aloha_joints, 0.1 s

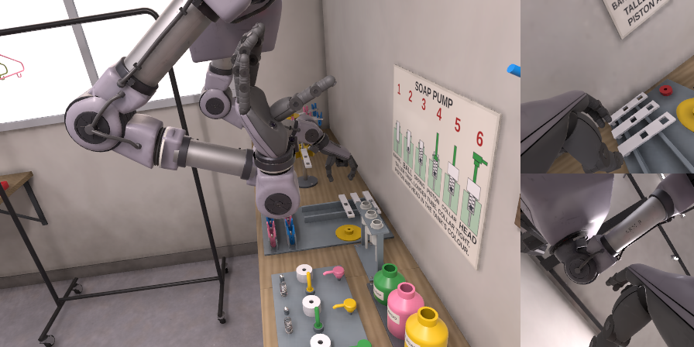R joints -60 -4 128 7 109 -10, 70 -301 657, 60 -29 75, -75 12 65, 96, tips 15 -12 123, 26 105 124, 5 106 125, -16 106 122, -40 102 103. L joints -27 10 93 12 -30 -4, 288 325 126, 0 0 -100, -100 5 0, 50, tips 15 -14 125, 23 -79 125, 5 -79 126, -11 -40 66, -27 -38 59. Torso joints 769. Base. Camera -4 -820 747, 1 90 -44, 99 -8 -14
[-0.467, 0.167, 1.626, 0.209, -0.515, -0.073, 0.52, 0.015, -0.014, 0.125, 0.023, -0.079, 0.125, 0.005, -0.079, 0.126, -0.011, -0.040, 0.066, -0.027, -0.038, 0.059, -1.046, -0.067, 2.241, 0.127, 1.907, -0.178, 1.00, 0.015, -0.012, 0.123, 0.026, 0.105, 0.124, 0.005, 0.106, 0.125, -0.016, 0.106, 0.122, -0.040, 0.102, 0.103, 0.769, 0.000, 0.000, 0.000]

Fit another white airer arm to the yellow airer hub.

[-0.413, 0.083, 1.447, 0.168, -0.392, -0.117, 0.53, 0.015, -0.014, 0.125, 0.023, -0.079, 0.125, 0.005, -0.079, 0.126, -0.011, -0.040, 0.066, -0.027, -0.038, 0.059, -1.046, -0.067, 2.240, 0.126, 1.907, -0.177, 1.00, 0.015, -0.012, 0.123, 0.026, 0.105, 0.124, 0.005, 0.106, 0.125, -0.016, 0.106, 0.122, -0.040, 0.102, 0.103, 0.769, 0.000, 0.000, 0.000]
